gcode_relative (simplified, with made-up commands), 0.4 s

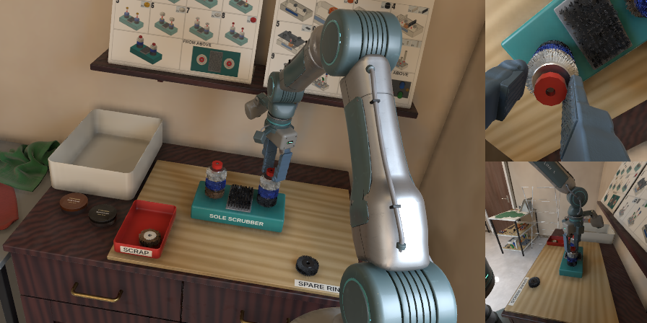R 636 136 173, 5 2 -100, 84 53 5, 37. Camera -409 270 855, 84 -5 -54, 1 -99 11

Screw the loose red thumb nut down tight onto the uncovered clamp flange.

G91 G1 X1.4 Y3.4 Z0.1 A0.1 B0.2 C6.2 S36.9
